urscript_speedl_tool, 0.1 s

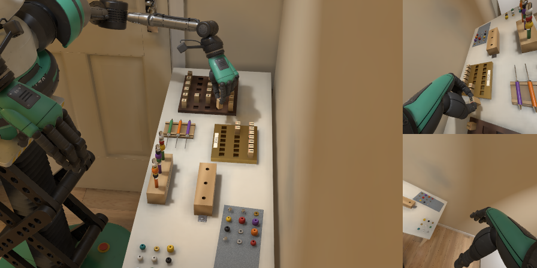R -255 557 591, -1 100 0, 95 1 -31, 96, tips 15 -12 123, 21 106 124, 4 106 125, -13 107 122, -28 104 102. L 55 930 1222, 0 100 0, -50 0 87, 2, tips 15 -35 125, 17 -61 126, 7 -44 64, -10 -41 57, -22 -41 52. Base. Camera 1036, 0 66 75, 100 0 0

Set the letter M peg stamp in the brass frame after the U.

speedl(in_tool([0.000, 0.000, 0.000, 0.00, 0.00, 0.00]), a=5) # right
rq_move(0) # right
set_thumb([0.000, 0.000, 0.000]) # right
set_index([0.000, 0.000, 0.000]) # right
set_middle([0.000, 0.000, 0.000]) # right
set_ring([0.000, 0.000, 0.000]) # right
set_little([0.000, 0.000, 0.000]) # right
speedl(in_tool([0.017, -0.095, 0.001, 0.02, -0.07, -1.20]), a=5) # left
rq_move(255) # left
set_thumb([0.000, 0.000, 0.000]) # left
set_index([0.000, 0.000, 0.000]) # left
set_middle([0.000, 0.000, 0.000]) # left
set_ring([0.000, 0.000, 0.000]) # left
set_little([0.000, 0.000, 0.000]) # left
set_base([0.000, 0.000, 0.00])
